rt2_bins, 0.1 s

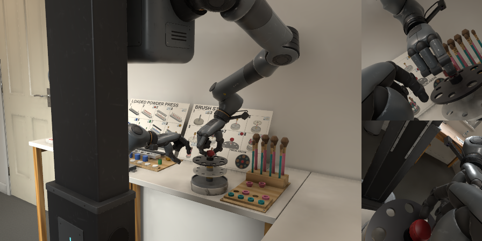R 409 -7 933, -1 1 -100, -92 39 1, 21, tips 17 21 107, 26 72 109, 6 44 74, -13 40 66. L 348 75 925, 55 -21 -81, -80 14 -58, 21, tips 17 -21 123, 26 -72 124, 6 -44 75, -13 -40 67. Base. Camera -528 -605 1250, 77 61 -17, 62 -78 1

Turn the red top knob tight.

0 127 128 128 128 129 168 201 128 128 128 128 128 128 128 128 128 128 128 128 128 128 128 128 128 128 199 128 128 128 128 128 128 128 128 128 128 128 128 128 128 128
